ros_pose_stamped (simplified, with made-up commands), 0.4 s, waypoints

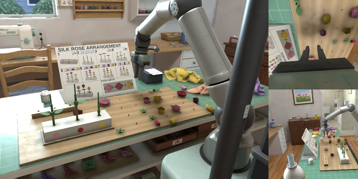R 584 52 144, -1 10 -100, -100 -8 1, 27. Camera -359 564 526, 82 -43 -39, -45 -89 3
pose: {position: {x: 0.5840, y: 0.0520, z: 0.1438}, orientation: {x: -0.732, y: 0.679, z: 0.038, w: 0.031}}
gripper: {position: 0.0274}

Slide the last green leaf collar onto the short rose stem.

pose: {position: {x: 0.6450, y: -0.0852, z: 0.0799}, orientation: {x: -0.741, y: 0.668, z: 0.052, w: 0.045}}
